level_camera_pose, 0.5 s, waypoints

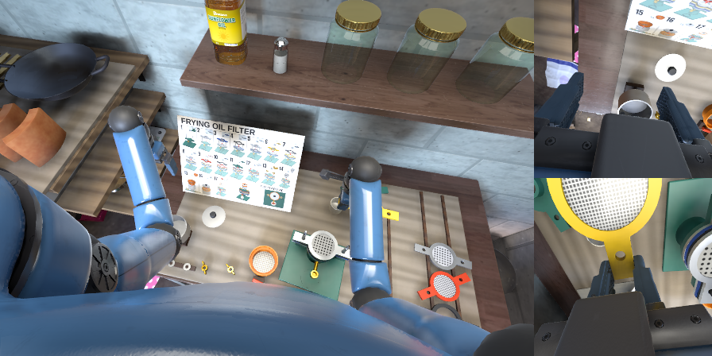R 252 767 344, 2 100 6, -26 7 -96, 27. L -355 704 439, 0 100 0, 98 0 -19, 94. Base. Camera 1734, 0 87 49, 100 0 0
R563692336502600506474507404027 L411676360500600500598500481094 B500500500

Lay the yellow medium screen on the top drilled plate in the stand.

R539679322503599511470511405000
